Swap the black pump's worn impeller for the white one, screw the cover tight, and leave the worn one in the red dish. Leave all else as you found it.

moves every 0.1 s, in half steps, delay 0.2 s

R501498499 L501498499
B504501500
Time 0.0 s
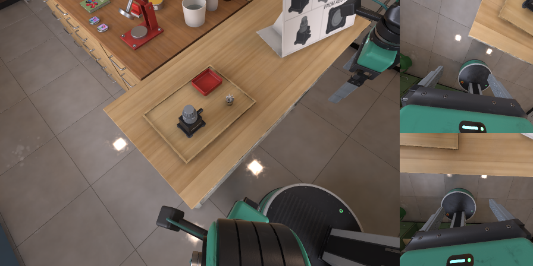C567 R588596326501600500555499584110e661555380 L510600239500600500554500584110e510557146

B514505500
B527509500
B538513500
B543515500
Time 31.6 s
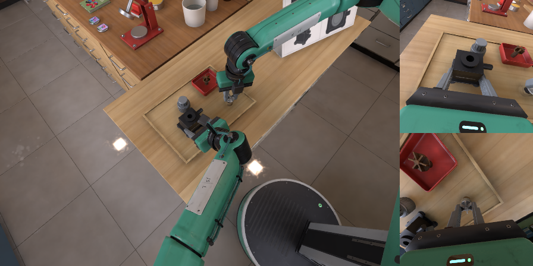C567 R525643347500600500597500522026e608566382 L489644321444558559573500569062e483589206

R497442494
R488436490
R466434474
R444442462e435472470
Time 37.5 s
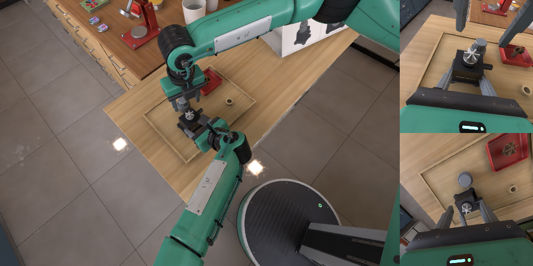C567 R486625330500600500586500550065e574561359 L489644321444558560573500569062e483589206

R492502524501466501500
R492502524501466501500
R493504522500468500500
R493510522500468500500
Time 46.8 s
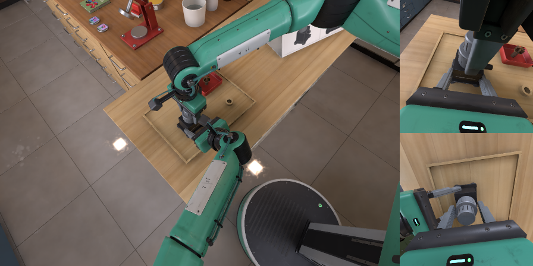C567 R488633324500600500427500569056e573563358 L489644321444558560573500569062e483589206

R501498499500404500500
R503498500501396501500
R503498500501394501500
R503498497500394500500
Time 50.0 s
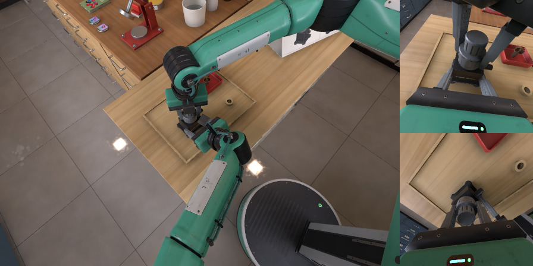C567 R488633324500600500599500511046e573565359 L489644321444558560573500568062e483589206

R501498499500594500500
R501500499500602500500e496494496
R501500499499604501500
R501500499499602501500
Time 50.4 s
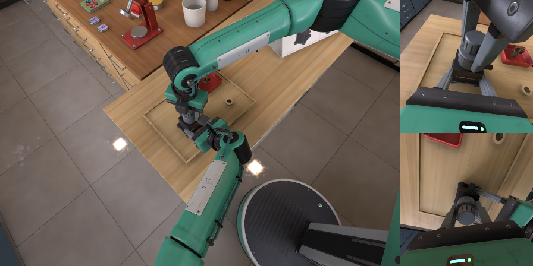C567 R488633324500600500590500456046e573565359 L489644321444558560573500568062e483589206

R501500499500600500500
R501500499500602500500
R501500499499604501500
R501500499499604501500
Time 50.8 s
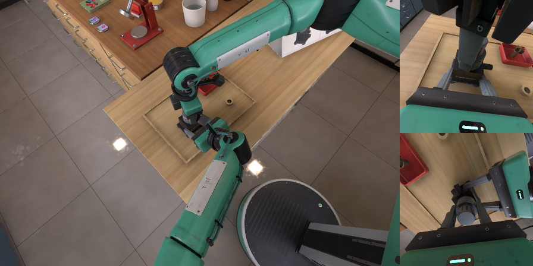C567 R488634324500600500523500403046e573564358 L489644321444558560573500568062e483589206

R501500499499602501500
R501500499499602501500
R501500499499602501500
R501500499499602501500
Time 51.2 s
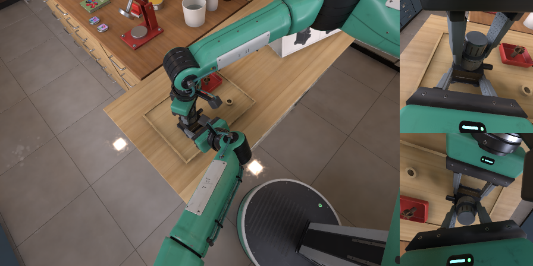C567 R488634324500600501446501416046e573564358 L489644321444558560573500568062e483589206

R501500499499604501500
R501500499499604501500e499498499
R501500499499602501500
R501500499499590501500
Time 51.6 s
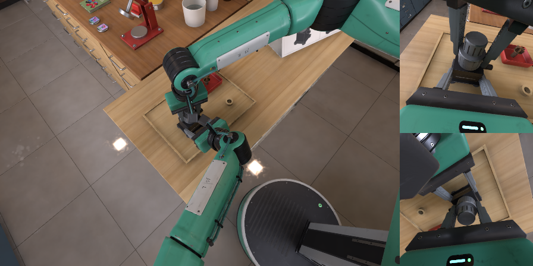C567 R488634324501600501402501479046e573564358 L489644321444558560573500568062e483589206

R501500499500574503500
R501500499500558503500
R501500499500546503500
R501500499499534501500
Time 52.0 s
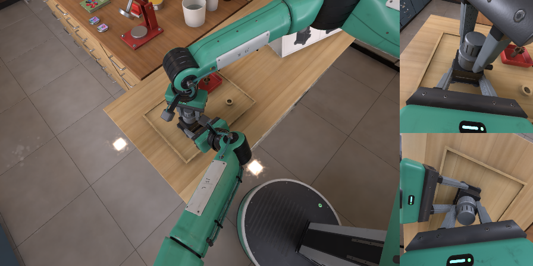C567 R488634324501600501407500536046e573564358 L489644321444557560573500568062e483589206

R501500499500524503500
R501500499500514503500
hold
hold
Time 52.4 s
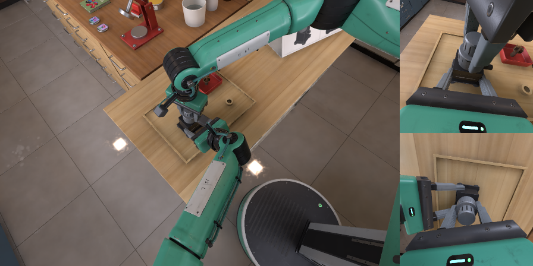C567 R488634324500600500414500550046e573564358 L489644321445557561574500567062e482589205

R501500499500506500516 L501498499500494500514
hold
hold
hold
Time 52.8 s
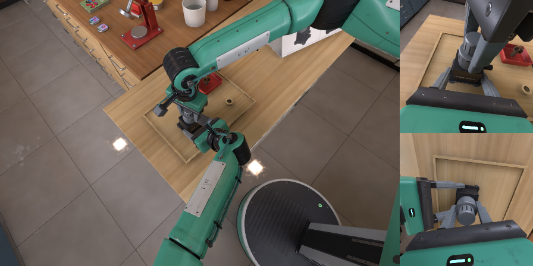C567 R488634323501600500415500552062e573564358 L489644321444558560573500568076e482589206

R503484500 L506494495500500500507
R503464500 L513484485
R503444497 L521476475500500500505
R503430497 L525472474
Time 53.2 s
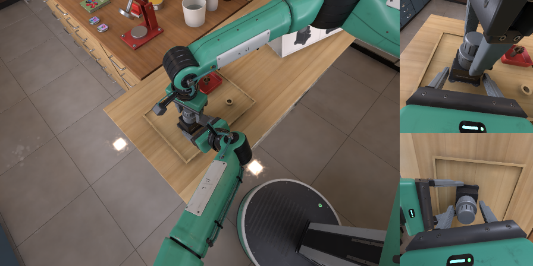C567 R488632324500600500415500553062e573563358 L490643320444558560573500568083e482589205

R501418499500500500508 L528464472e495482491
R500408500 L533452468e493476490
R501406499500500500507 L533448465e494478487
R503412497 L531452466e494480487
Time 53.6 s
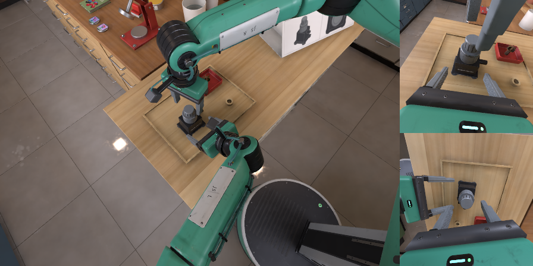C567 R488613324500600500415500553070e574553359 L497635313444558560573500568088e481585202

R504428499500500500503 L527458473e495482491
R503450500 L518470481e496488493
R503472500 L510484491e499494499
L504492496
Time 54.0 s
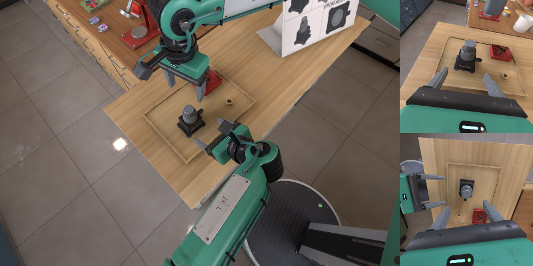C567 R489599323500600500415500553080e575546358 L502627307444558560573500568088e480582199

R501496499
hold
hold
hold
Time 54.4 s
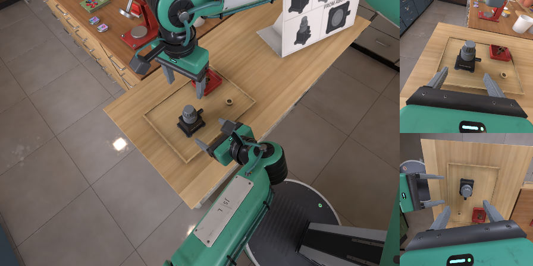C567 R488596323500600500415500553080e575545358 L502625306444558560573500568088e479581199

hold
hold
hold
hold
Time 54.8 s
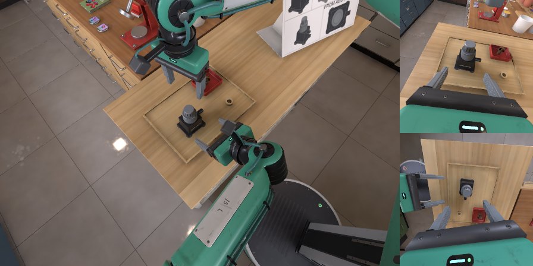C567 R488596323500600500415500553080e575545358 L502625306444558560573500568088e479581199

hold
hold
hold
hold
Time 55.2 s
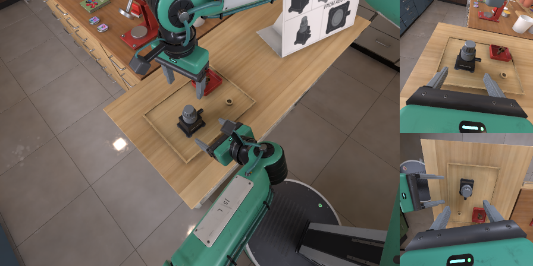C567 R488596323500600500415500553080e575545358 L502625306444558560573500568088e479581199

done
